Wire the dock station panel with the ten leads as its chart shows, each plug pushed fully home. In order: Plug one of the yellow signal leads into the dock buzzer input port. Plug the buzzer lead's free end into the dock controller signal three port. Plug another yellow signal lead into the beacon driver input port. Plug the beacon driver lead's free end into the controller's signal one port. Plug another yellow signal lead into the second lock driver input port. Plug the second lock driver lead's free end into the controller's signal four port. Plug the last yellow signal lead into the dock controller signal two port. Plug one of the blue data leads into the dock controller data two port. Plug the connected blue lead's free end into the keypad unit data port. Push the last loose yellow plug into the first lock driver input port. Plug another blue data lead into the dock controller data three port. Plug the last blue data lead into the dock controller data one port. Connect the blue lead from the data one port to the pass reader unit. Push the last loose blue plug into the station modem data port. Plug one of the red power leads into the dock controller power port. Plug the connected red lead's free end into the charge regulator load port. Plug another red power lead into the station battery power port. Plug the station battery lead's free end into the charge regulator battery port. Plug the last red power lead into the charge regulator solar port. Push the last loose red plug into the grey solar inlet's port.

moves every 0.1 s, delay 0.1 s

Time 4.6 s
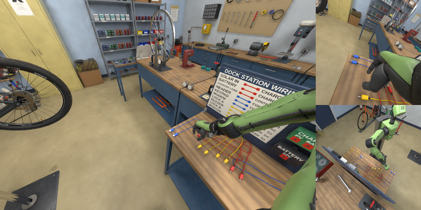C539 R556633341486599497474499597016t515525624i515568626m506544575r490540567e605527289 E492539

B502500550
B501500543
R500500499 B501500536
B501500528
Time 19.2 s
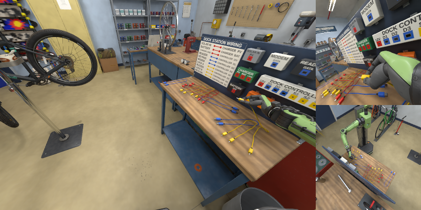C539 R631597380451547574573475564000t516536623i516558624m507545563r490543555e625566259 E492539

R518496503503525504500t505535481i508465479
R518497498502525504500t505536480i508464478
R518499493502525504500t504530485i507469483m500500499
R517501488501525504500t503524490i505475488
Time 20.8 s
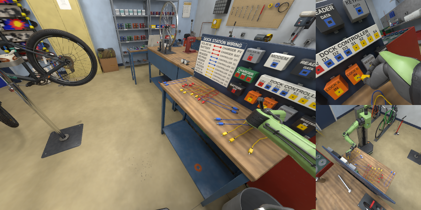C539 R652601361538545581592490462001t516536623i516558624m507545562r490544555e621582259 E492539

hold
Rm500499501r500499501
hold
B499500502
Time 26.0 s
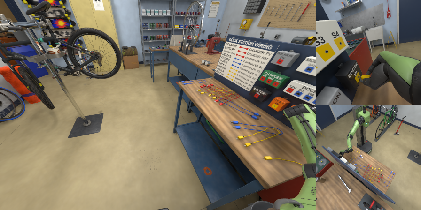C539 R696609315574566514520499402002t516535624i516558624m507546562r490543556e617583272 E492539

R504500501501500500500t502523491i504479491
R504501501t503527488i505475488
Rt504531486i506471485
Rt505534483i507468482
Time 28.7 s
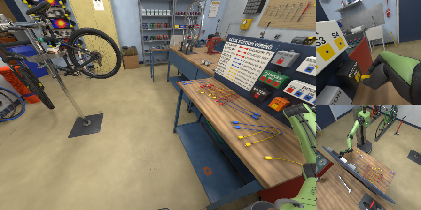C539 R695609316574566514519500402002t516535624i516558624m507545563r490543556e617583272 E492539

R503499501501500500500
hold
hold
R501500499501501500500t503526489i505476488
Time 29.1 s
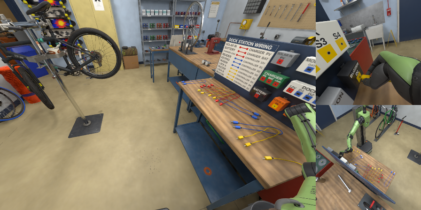C539 R696608316574566516520501402002t516535624i516558624m507545563r490543556e617583272 E492539

R501500498502503501500t504530487i506472486
R502501499503503501500t504534484i507468483
R503501500504503501500t504533484i506469483
R504500500505503501500t504525489i505476488m500501499
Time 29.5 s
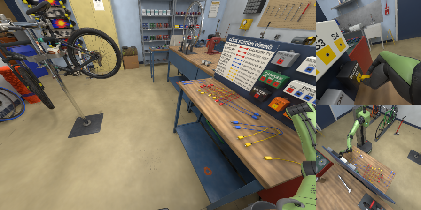C539 R697608316573566515517504402001t515535624i516558624m507545563r490543556e617583273 E492539

R504500501505502501500t505529487i506472486
R505501501504502501500t506533484i507468482
R505501500504502501500t507537481i508465479m500500501
R504501500503501501500t508540477i509462475
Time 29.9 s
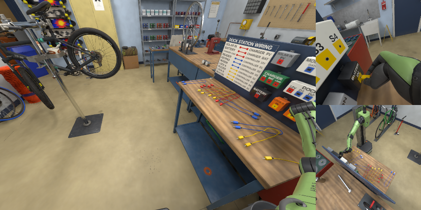C539 R698608316573566517513511401001t514536624i516558624m507546562r490543556e616582275 E492539

R505501501502500501500
hold
R504502500501500500500t509538478i509461475
hold
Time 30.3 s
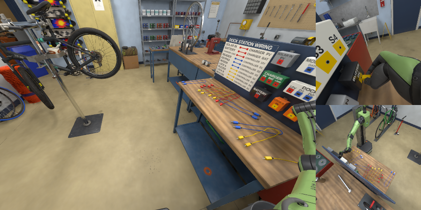C539 R699608316572567518512514402000t513537623i516559624m507545563r490543556e616581276 E492539

hold
R505502501502500500500t510537479i509461476
R506502501504501501500t509535481i508463478
R506502501505502501500
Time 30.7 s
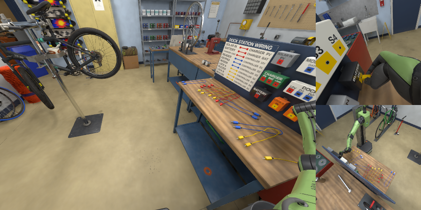C539 R699608316572567519511516402000t513538623i516559625m507545563r490543556e616581276 E492539

R507502502505502501500t509533482i508464479
R508503502504501501500
R509503502504500501500t507533482i507464480
hold
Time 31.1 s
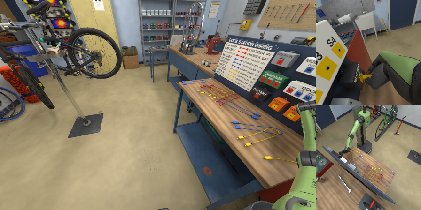C539 R700608317572567520507522403000t512538623i516560625m507545563r490543556e616579278 E492539

hold
hold
R503502501496497498500t506525489i505472487
R500502501493495497500t502509497i501490497
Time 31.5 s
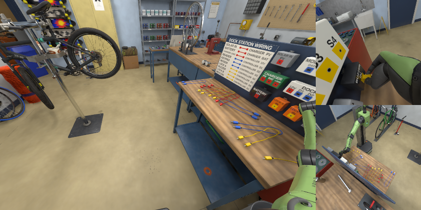C539 R701608317571567521507524403000t511539622i516560625m507545563r490543556e616579279 E492539

R500501501495496498500t500499500i500501500
Rt499498500i500502500
R500500500499500500500t499497500i500502500
R498498500t499496500i500503500
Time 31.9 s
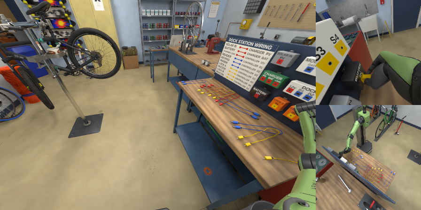C539 R700608317572566520512517402003t512537623i516563625m507545563r490543556e616580277 E492539

R491489501498501499500t501492501i500505500m500498503r500498504
R485479503497500497500t503493501m500499504r500499505
R478475510495495492500t503495501m499498507r500499505
R474478518493489487500i499499500m499499507r500499506
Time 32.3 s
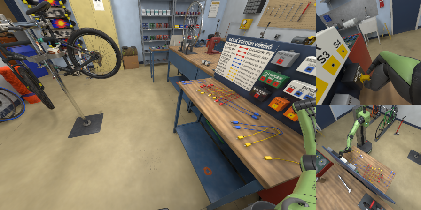C539 R696603317573565518511514402011t513529623i515568625m507544565r490541559e616580275 E492539

R478494524493482486500m499500506r500499505
R484509528494477488500t501497501i500501500r500499504
R480520531493475492500i500501500m500500502
R471525531491474496500m500500502
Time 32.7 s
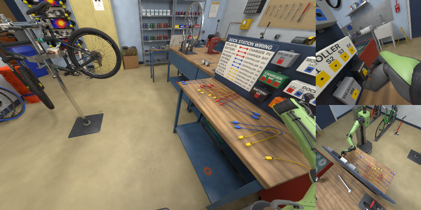C539 R687599327579553531537500407014t514527624i515568625m506543573r490540565e619583267 E492539

R462527528489475499500
R458526523489477501500
R464521516490482502500
R474515510493488502500
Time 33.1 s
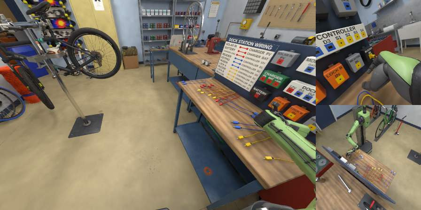C539 R671611340565557550568485428016t515525625i515569625m506543574r490540566e619587261 E492539

R486508505496494501500
hold
hold
hold
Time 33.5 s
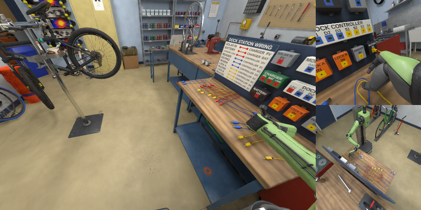C539 R664615342559561553576481438016t515525625i515569625m506543574r490540566e619589259 E492539

hold
hold
R500499501
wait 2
R499500500500500500500
hold
B501500500
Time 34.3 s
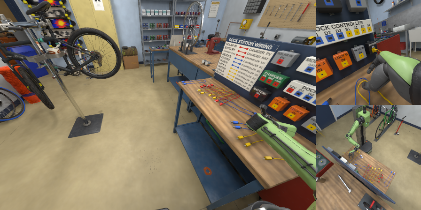C539 R664615343558562553576482438016t515525625i515569625m506543574r490540566e618589260 E492539

B510500494
B524500484
B537499474
R500502504 B540499472
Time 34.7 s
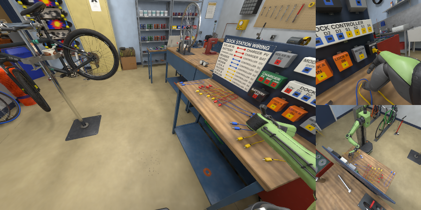C539 R664615343558561553576482438016t515525625i515569625m506543574r490540566e618589260 E492539

R501500501 B534499477
B518500488
hold
hold
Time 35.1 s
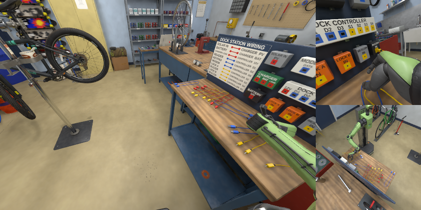C540 R664615342558562553576482438016t515525625i515569625m506543574r490540566e618589259 E492539

R499499499
hold
hold
hold
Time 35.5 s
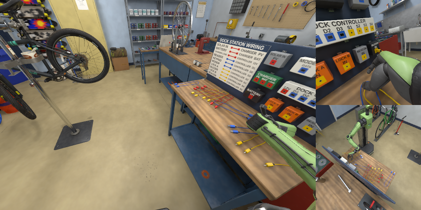C539 R664615343558562553576482438016t515525625i515569625m506543574r490540566e618589259 E492539

hold
hold
hold
R500499500
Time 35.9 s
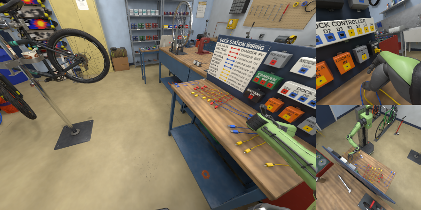C539 R664615343558562553576482438016t515525625i515569625m506543574r490540566e618589260 E492539

R500493500e500494500
R500485500e500486500
R499478500e500480500
R499474499e500477501
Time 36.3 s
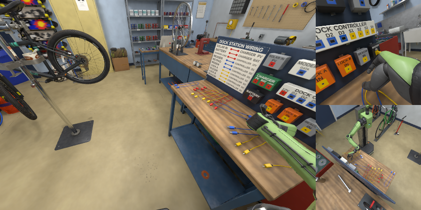C539 R664614343558561553576482438016t515525625i515569625m506543574r490540566e618590260 E492539

R500475499e500477500
R500477499e500478500
R500478500e500478500
R500482500e500480499
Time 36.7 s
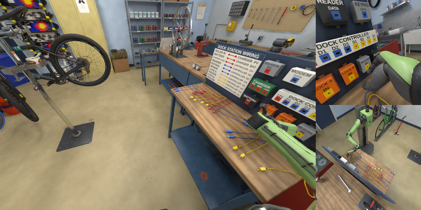C539 R664613343559561553576481437016t515525625i515569625m506543574r490540566e618590260 E492539

R500490499e500487499
hold
hold
hold
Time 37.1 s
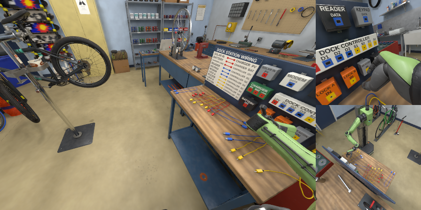C539 R664615343558562553576482438016t515525625i515569625m506543574r490540566e618589260 E492539

hold
R499499501500499500500
R500502503501495498500
R501506506502490496500
R499512512502482496500
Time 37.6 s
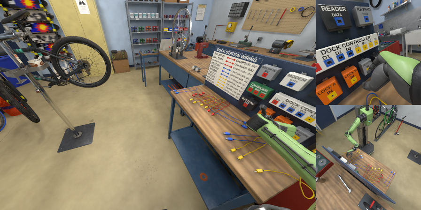C539 R664615343557561555578481440016t515525625i515569625m506543574r490540566e619588259 E492539

R497516517501477497500
R495520518500475500500
R493523518498475502500
R493523517496476504500
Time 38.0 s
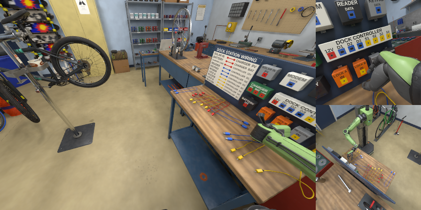C539 R662622350539557572592479466016t515525625i515569625m506543574r490540566e623580254 E492539

R493522514496477505500
R493520511495477505500
R494518508495478505500
R495515505495479505500
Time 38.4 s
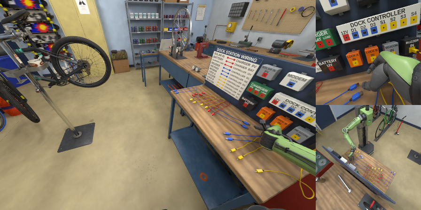C539 R658631357509564577599484502016t515525625i515569625m506543574r490540566e624574253 E492539

R496511503495479504500
R496508501495479504500
R496506497496479504500
R496503494497479503500
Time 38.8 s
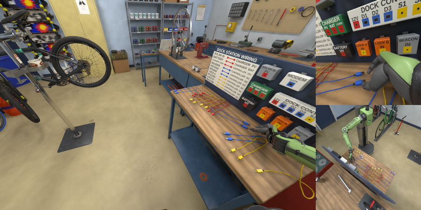C539 R655637358481569570594491534016t515525625i515569625m506543574r490540566e625571254 E492539

R496501490497480503500
R495501486496480503500
R494499483497479503500
R494497479498479503500
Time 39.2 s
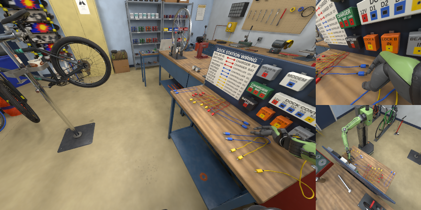C539 R653638353458571557579498561016t515525625i515569625m506543574r490540566e625570254 E492539

R495496475498479502500
R494494471498479502500
R494493468498479503500
R494492463498479502500
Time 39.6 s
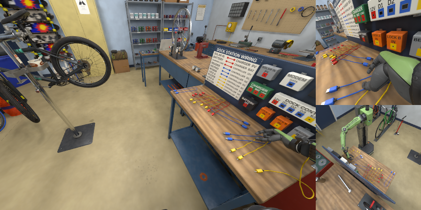C539 R650637342440570538556502583016t515525625i515569625m506543574r490540566e625569254 E492539

R495491459499478502500
R496491454501478501500
R496493450502478501500
R493500447502479500500
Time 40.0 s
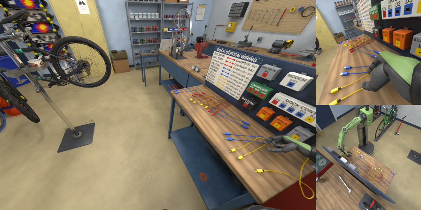C539 R648633323430569517527504596016t515525625i515569625m506543574r490540566e625569253 E492539

R491509450503482500500
R491516466502489499500
R492519483501496498500
R494513494500499499500
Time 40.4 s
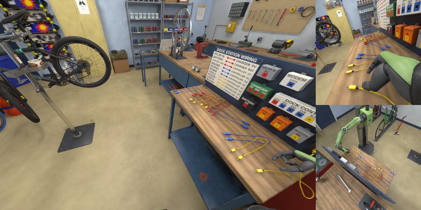C539 R645637303429570502502500600016t515525625i515569625m506543574r490540566e625572249 E492539

hold
R499501500
hold
R497500500500499500500
R486502500500496503500
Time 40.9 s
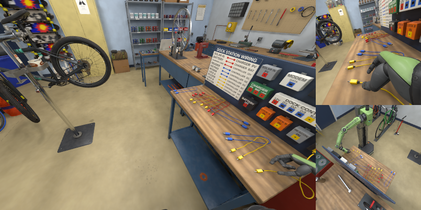C539 R644640302429571501501500600016t515525625i515569625m506543574r490540566e625573247 E492539

R475505501499494506500
R471509500499494506500
R474511500499495504500
R482514499500498501500
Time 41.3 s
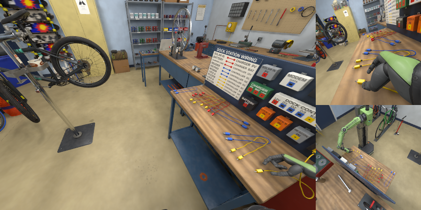C539 R635642301425566495494500600016t515525625i515569625m506543574r490540566e625573247 E492539

R490515499500501499500
R496510499
hold
R500500501500500499500
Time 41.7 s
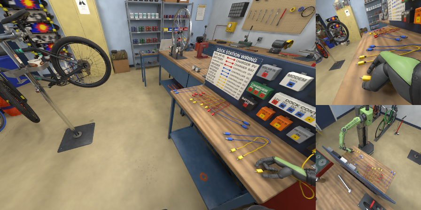C539 R630648301424565494493501600016t515525625i515569625m506543574r490540566e625574245 E492539

R500500501
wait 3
R500500500
R500501500501501500500
R500502500
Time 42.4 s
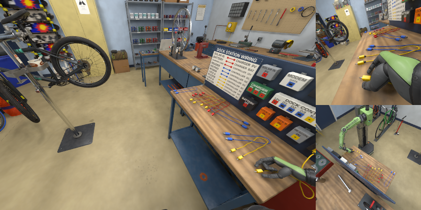C539 R630648301425566494493501600016t515525625i515569625m506543574r490540566e625574245 E492539

R499502500
R499502500
R499503499500501499500t499500499
R500504499
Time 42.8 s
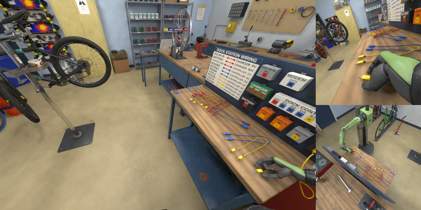C539 R630648301425566495494500600016t516525625i515569625m506543574r490540566e625575245 E492539

R500500500500500500500t498500499
hold
hold
hold
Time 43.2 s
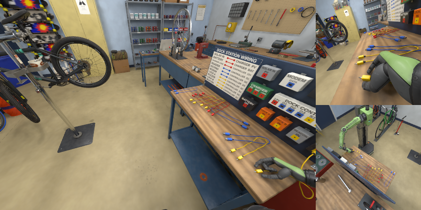C539 R630649301425566496494500600017t516525624i515569625m506543574r490540566e625575245 E492539

Rt499501501
hold
R500501500500499499500t499503501i500497500
R499500501500496497500t500507498i501491498m500500499r500500499
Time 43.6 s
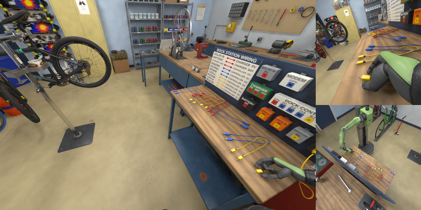C539 R630649301425567496494500600016t516525625i515569625m506543574r490540566e625575245 E492539

R498500501500495497500t500518495i502481495m500500497r500500497
R499500501501497498500t502525491i504475491
Rt502517494i503484494m500500497r500500497
Rt500508498i501492498m500500497r500500497
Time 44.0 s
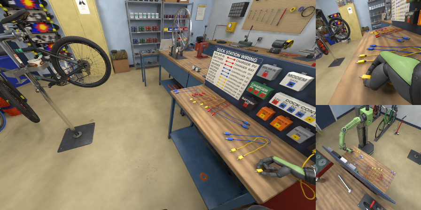C539 R630648301428569493489499599001t516534622i517558623m506543572r490540563e625573246 E492539

Rt500502500i499498500m500500497
R499500500t501505498i500494498m500500497r500500497
Rt501506498m500500497r500501497
Rt501509498i501491497m500500497
Rm500500497r500501498
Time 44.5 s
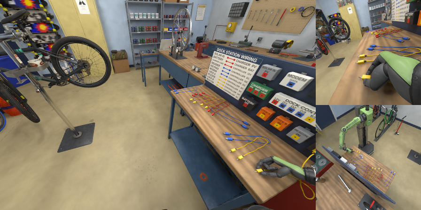C539 R630648302428569493489499599002t516534623i516558624m506543567r490540559e625573246 E492539

Rm500500497r500501498
Rt501511497i502489497m500501498
Rt501512496i502488496r500501499
Rt501516495i502484494m500501499r500501499
Rt502520492i503480491
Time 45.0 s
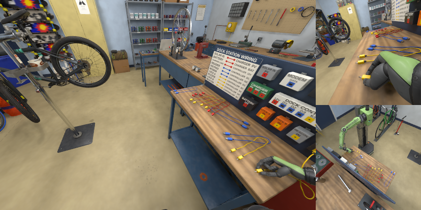C539 R630648302428569493489499599002t516534623i516558624m506544564r490542556e625573246 E492539

Rt503524490i505476489
Rt503526489i505475488
Rt501517493i503482492m500501499r500501499
Rt501516494i503484493
R500497501500500501500t502522491i504478490
R500486505500498503500t502518493i504482492
R499475513500497505500t501514496i502486495
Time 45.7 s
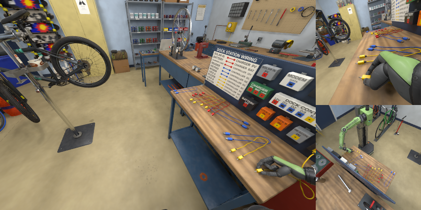C539 R630647302427568493489499599002t515535623i517558624m506546562r490544555e625573246 E492539

R498468528501500505500r500500501
R498467542502504504500t503513495
R497473549503508501500t504514495m500500501
R497479553504512500500t504517494i503483493
